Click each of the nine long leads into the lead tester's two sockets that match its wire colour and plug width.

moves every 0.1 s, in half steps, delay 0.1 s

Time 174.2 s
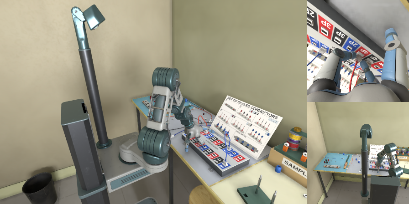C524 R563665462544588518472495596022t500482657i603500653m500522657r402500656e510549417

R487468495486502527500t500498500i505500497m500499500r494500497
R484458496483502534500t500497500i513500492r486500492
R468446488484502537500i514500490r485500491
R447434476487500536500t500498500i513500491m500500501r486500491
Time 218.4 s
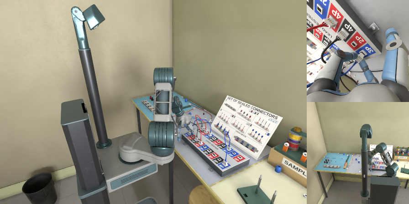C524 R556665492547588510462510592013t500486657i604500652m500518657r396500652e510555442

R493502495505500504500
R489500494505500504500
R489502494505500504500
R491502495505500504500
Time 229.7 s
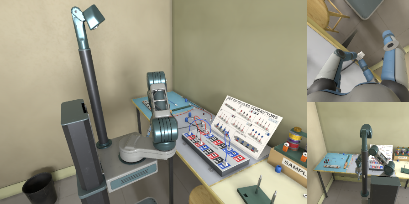C524 R501681512510599504459500591013t500484657i597500656m500516657r402500655e500564460

Rt500497500m500503500
Rt500496500m500504500
hold
Ri509500495m500503500r491500495
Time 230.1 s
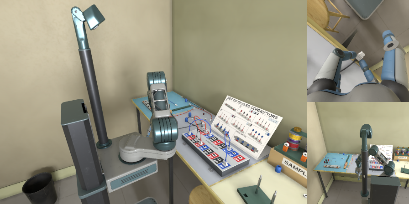C524 R501681512510599504459500591020t500480657i597500656m500519658r402500655e500564460

Rt500499500i516500491r485500492
Rt500499500i520500487r485500491
Ri516500489m500501500r483500489
Ri512500491r487500490
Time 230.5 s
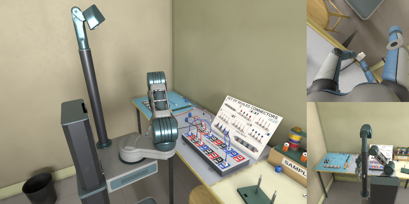C524 R501681512510599504459500591023t500479657i616500645m500521657r386500646e500564460

Ri507500494
Ri504500496r495500496
hold
Ri501500499
hold
R500500500499502502500t500499500
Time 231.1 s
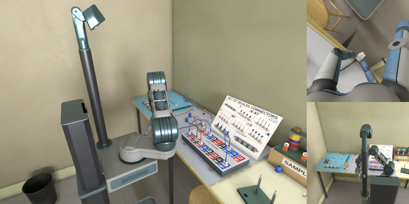C524 R501681512510599504459500591024t500479657i623500639m500521658r377500639e500564460

R500502500498506506500
R500502500497508507500
R500502500497508507500
R500502500498506506500
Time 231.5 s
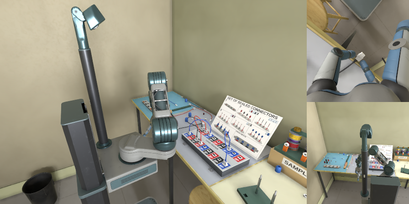C524 R501681512506600502463500593025t500478657i624500639m500521658r376500639e501564460

hold
hold
hold
Rt500505500m500495500
hold
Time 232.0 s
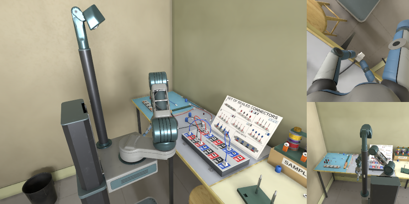C524 R501681512504600501465500594024t500478657i624500639m500521658r376500639e502564461

Rt500505500m500495500
Rt500505500m500495500
Rt500505500m500495500
Rt500502499m500495498
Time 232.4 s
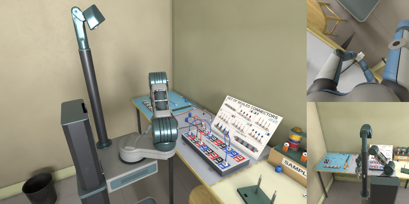C524 R501681512504600501465500594014t500484658i624500639m500517658r376500639e502564461

Rt500504496i498500502m500490494r502500502
Rt500507495i494500506m500486492r506500506
Ri493500506m500488493r507500506
Rt500508497i492500506r508500506
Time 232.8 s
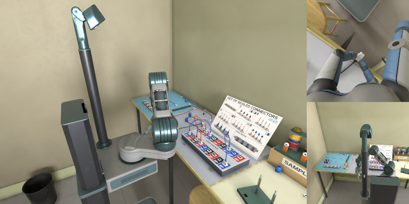C524 R501681512504600501465500594012t500484657i620500642m500515657r380500642e502564461

Ri493500506r507500506
Ri493500505r507500505
Ri493500505r507500505
Rt500507497m500489495
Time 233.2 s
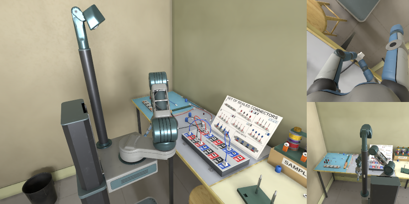C524 R501681512504600501465500594012t500484657i612500648m500515657r388500648e502564461

R502504501503498493500t500505498i495500503m500491496r505500503
R502510501507494488500m500493497r502500501
R504514501508492484500t500504498i499500500
R506516502507494481500m500494497
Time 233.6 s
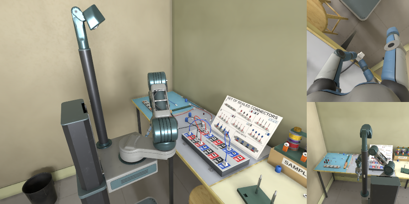C524 R501682512510599505462499593013t500484657i606500652m500515657r394500652e499565461

R502520501507496481500t500503498
R498520499506496483500t500503499i501500499m500495498r499500499
R501518498508498486500i503500498r498500498
R500514500506500489500i504500498r497500498
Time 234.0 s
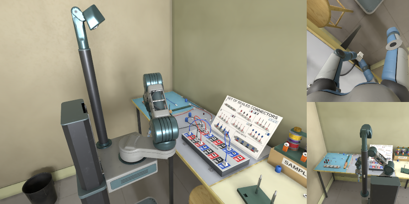C524 R502686512522597510459500591013t500483657i607500651m500516657r393500651e493567462

R500508500503500493500i504500498m500495498r496500498
Ri503500498r497500498
Rr498500498
Rr498500498
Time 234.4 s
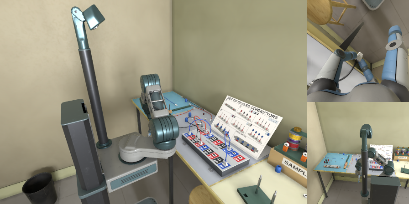C524 R502688512526596512459500591013t500484658i611500648m500516658r389500649e491568463

Ri501500499
R500500500i501500499
R498498499499500502500t500506498m500491496
R495494496499500504500t500509496i497500502m500486493r503500502
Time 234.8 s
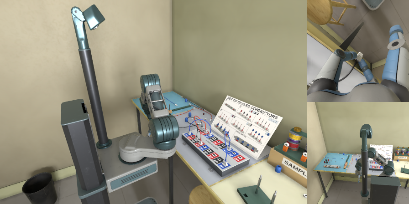C524 R502687512526596512459500591013t500484658i612500647m500516658r387500647e492567463

R495482496496500509500t500511494i494500504m500482491r506500504
R494462498492500516500t500512494i493500504m500481490r507500504
R500440500490500522500t500512494i493500504r507500504
R507422503488500525500t500513493i493500504m500479488r507500504
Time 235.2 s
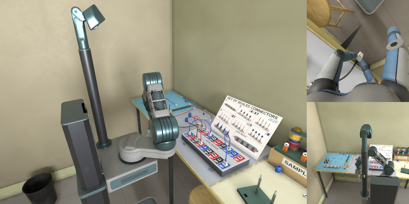C524 R501680512516598507459500591011t500485657i606500651m500515658r394500651e497563459

R513402505488500525500t500515491i494500503m500476485
R517386506490500522500t500517490i494500503m500472483r505500503
R518374505492500514500t500519489m500469480r505500502
R517368500495500509500t500521487m500467477r504500502e518470451
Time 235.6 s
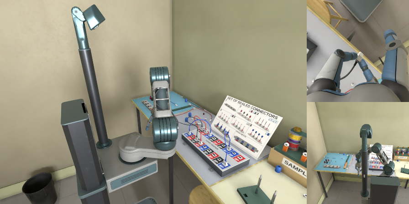C524 R504657512501600501459500591011t500486657i599500655m500515658r400500655e505554450

R516366502499504504500t500522486i498500501m500466475
R519366505499510502500
R518368515498518499500
R516372525498532499500
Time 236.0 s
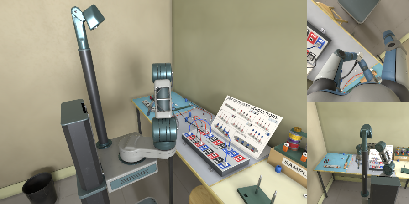C524 R507629514499600501466499594010t500486656i598500655m500515657r403500656e507549443

R510376536505550498500
R501380548519566496500
R486396548527576497500
R473420537528580500500
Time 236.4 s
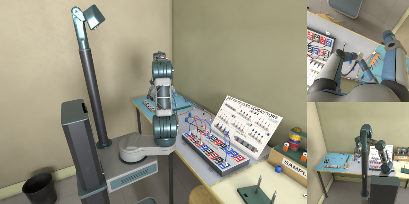C524 R508604522503599511509489599010t500486656i598500656m500515657r403500656e506546444

R468448522524582505500
R463474507515584510500
R470490489511582515500
R485496471511580515500
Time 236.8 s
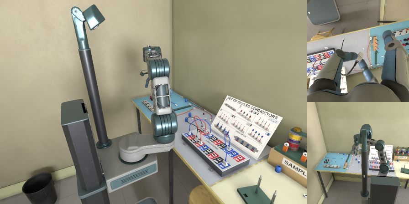C524 R501597525506598521564480574010t500486656i598500656m500515657r403500656e503545442

R513496443512580513500
R542494422515580512500
R563494406518576509500
R577494399520570503500
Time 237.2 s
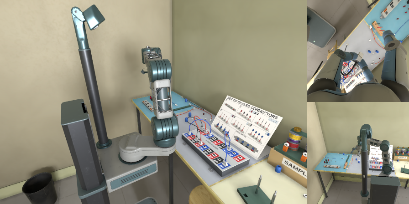C524 R509596510512595527595481524010t500486656i598500656m500515657r403500656e505543424

R581494398519564501500
R583494399517562500500
R585494400515564499500e488500412
R585494400510564502500e481500431
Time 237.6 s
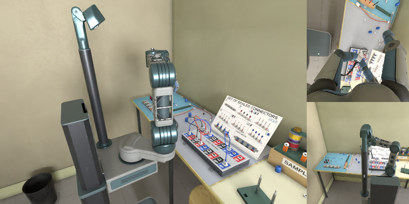C524 R527595488526591531595482475010t500486656i597500656m500515657r403500656e505542401

R583494401507564503500
R584496403507564505500
R585496406506562507500
R582494409503560510500
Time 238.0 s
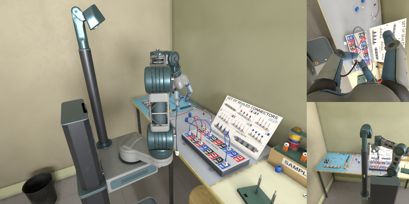C524 R544593467535591522574488434010t500486656i597500656m500515657r403500656e500543390

R574494419503554510500
R565496431503546510500
R554496443502538507500
R540498457502530505500
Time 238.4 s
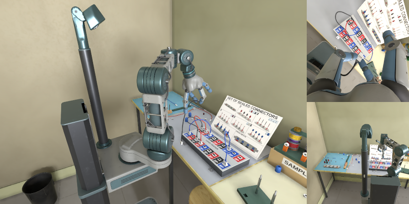C524 R558592451534593513547494412010t500486656i597500656m500515657r403500656e497542390

R525500473501518503500
R511500487500508500500
hold
hold
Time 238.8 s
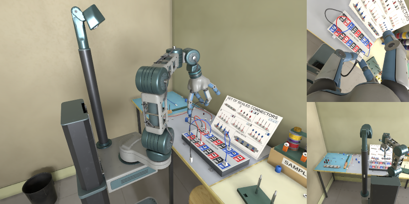C524 R561592448534593510540496408010t500486656i597500656m500515657r403500656e497542390

hold
hold
hold
hold
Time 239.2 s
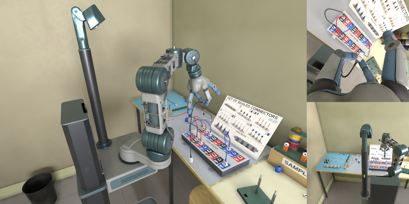C524 R561592448534593510540495408010t500486656i597500656m500515657r403500656e497542390

hold
hold
hold
hold
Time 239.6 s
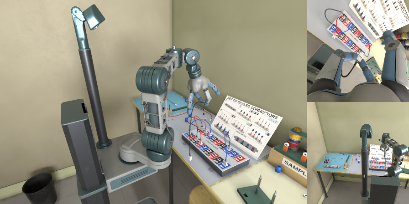C524 R561592448534593510540495408010t500486656i597500656m500515657r403500656e497542390

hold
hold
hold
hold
